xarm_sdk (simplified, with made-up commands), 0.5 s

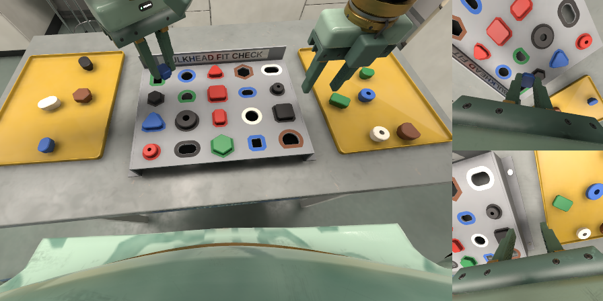R 441 -198 95, 0 1 -100, 6 -100 -1, 48. L 470 105 121, 0 1 -100, -63 78 1, 22. Base. Head -2 66. Camera 190 -2 357, 41 -2 -91, -4 -100 0
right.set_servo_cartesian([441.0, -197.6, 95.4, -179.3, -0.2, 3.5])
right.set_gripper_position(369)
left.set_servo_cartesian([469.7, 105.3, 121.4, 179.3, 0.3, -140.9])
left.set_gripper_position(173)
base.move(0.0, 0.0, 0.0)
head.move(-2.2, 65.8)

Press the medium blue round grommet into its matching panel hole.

right.set_servo_cartesian([459.6, -285.4, 95.8, -179.7, -0.1, 3.4])
left.set_servo_cartesian([395.5, 1.9, 121.0, 179.7, -0.1, -158.1])
left.set_gripper_position(0)
